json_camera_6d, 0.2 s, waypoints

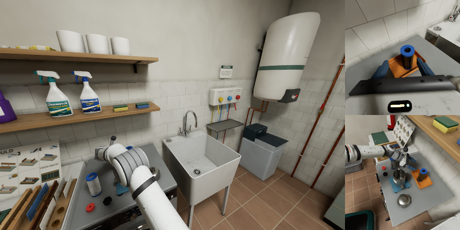R -385 264 864, 4 22 98, 100 1 -5, 78. Camera 721, 0 -94 -33
{"arm": {"position": [-0.385, 0.264, 0.864], "rotation": [0.024, -0.976, 0.217, 0.999, 0.015, -0.046], "gripper": 0.078}}

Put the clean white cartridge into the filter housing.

{"arm": {"position": [-0.405, 0.281, 0.816], "rotation": [-0.046, -0.973, 0.225, 0.997, -0.029, 0.078], "gripper": 0.078}}
